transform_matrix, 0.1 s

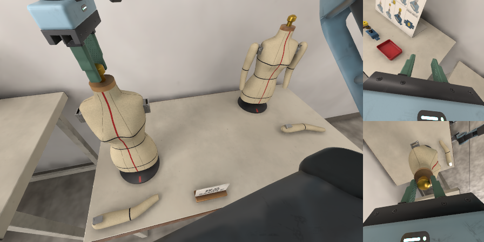R 525 30 442, 2 0 -100, -96 29 -2, 37. L 546 416 362, 76 33 -56, 39 -92 -2, 42. Base. Head -22 48. Camera 190 -29 602, 62 -25 -74, -37 -93 0
right matrix: -0.293 -0.956 0.018 0.525 -0.956 0.293 -0.002 0.030 -0.004 -0.018 -1.000 0.442; gripper: 0.037
left matrix: 0.520 0.388 0.761 0.546 0.198 -0.921 0.334 0.416 0.831 -0.023 -0.556 0.362; gripper: 0.042
base: 0.000 0.000 0.000
head: -0.380 0.838

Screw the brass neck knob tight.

right matrix: 0.005 -1.000 0.016 0.525 -1.000 -0.005 -0.004 0.030 0.005 -0.016 -1.000 0.442
head: -0.378 0.839
